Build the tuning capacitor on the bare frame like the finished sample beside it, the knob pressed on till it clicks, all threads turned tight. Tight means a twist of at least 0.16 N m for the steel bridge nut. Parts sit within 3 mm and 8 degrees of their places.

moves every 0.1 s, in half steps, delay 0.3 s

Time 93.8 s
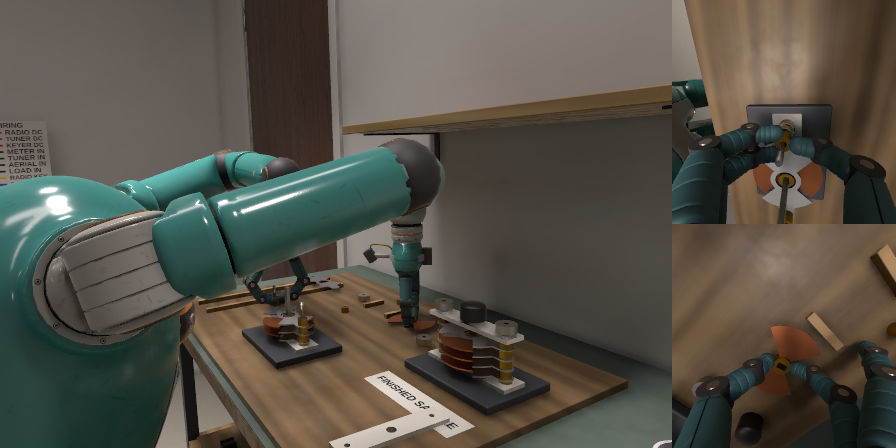C509 R532580471500600500522500598050t500481645i512584642m488513647e521510397 L472569464490599495591511540005t500514630i512491631m488491630e438509531

R472460490500480500500 L499476502t500504500i500496500m500496500
R452452480500468500500 L502454507t500505500i500495500m500495500
R432446474500456500500e499458468 L503438518501500498500t500512501i500487500m500486500
R425444470500448500500e496456470 L509436542502498499500t500512501i500484500m500484500
R419444469500446500500e496462470 L515442565502496499500i500487500m500487500
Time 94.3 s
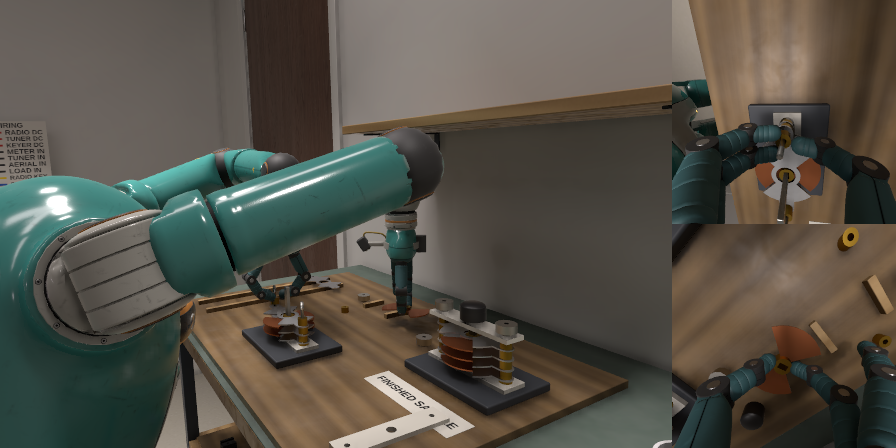C509 R528573469500600500512500599049t500483645i512584642m488514647e521506395 L472566464490599495591511540011t500517630i512488631m488488631e438508531

R419450469500446500500e494466477 L520460583501498496500
R418452468498446499500 L523480594501498496500t500501499
R416452468498446499500 L524496598503498497500
R414456467499444502500 L524506598503496497500
R412462467499444502500e490476491 L524514598503496497500
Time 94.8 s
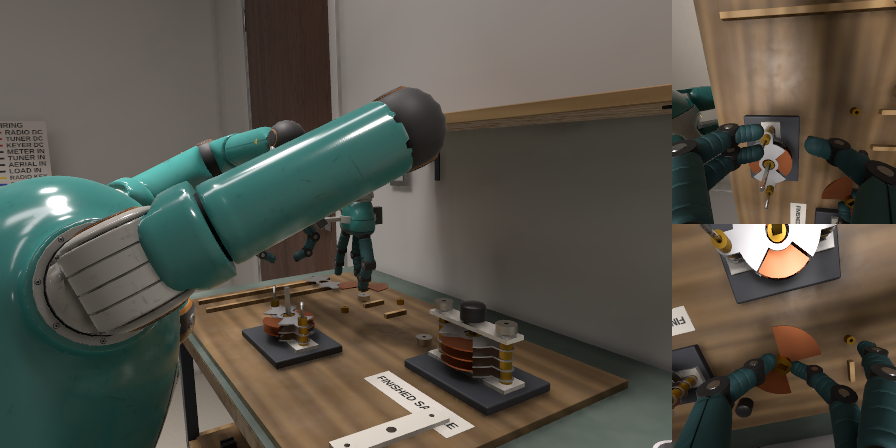C509 R507558461500600501464500593049t500483645i512584642m488514647e520496387 L476552480493600495591509541040t500529630i512472631m488472631e429503534

R414470465500446500500e488476497 L525518596503498497500
R423484470500454500500e491486504 L523524596503498497500
R438500476499462502500e495498509 L523528594503496497500
R461514485498474501500e499504510 L525534594503496497500
R481518493498488499500 L526534593504498495500
